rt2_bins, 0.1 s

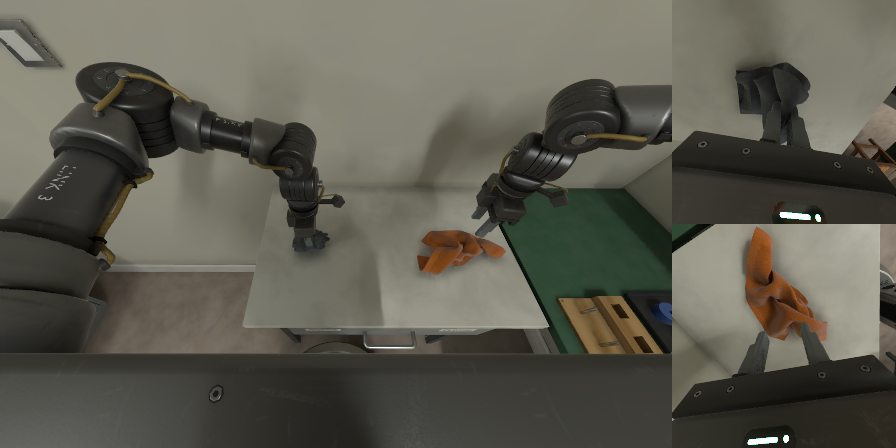R 451 -367 953, 0 0 -100, -98 17 0, 44. L 449 75 875, -7 0 -100, -100 -3 7, 9. Base. Head 0 55. Camera 121 0 1421, 58 0 -82, 0 -100 0

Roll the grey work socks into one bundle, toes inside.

0 128 128 128 128 128 128 152 138 129 125 128 146 130 243 128 128 128 128 128
